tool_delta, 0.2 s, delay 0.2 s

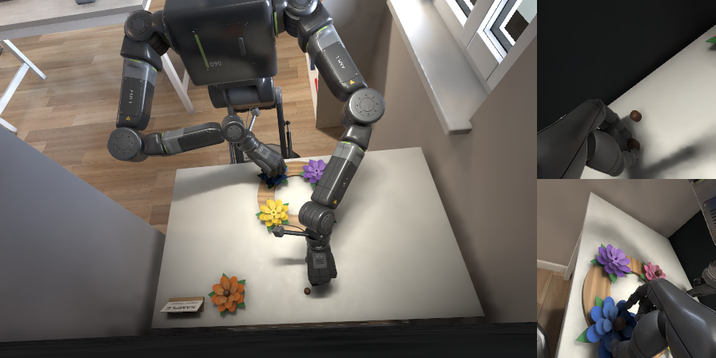R -80 806 489, 0 100 0, 89 0 -45, 33, tips 15 14 124, 15 79 125, 7 43 74, -10 40 65, -22 39 59. L 35 845 139, 0 100 0, -5 0 100, 6, tips 15 -31 124, 16 -60 125, 6 -44 67, -10 -41 60, -22 -40 54. Base. Camera 868, -10 87 49, 99 12 0

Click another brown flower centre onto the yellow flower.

R472473465500500505499t500501500i500499500m500500500r500500500l501500499 L519536443500500510494t500494499i501505499m500500500r500500500l500500500 B500500500
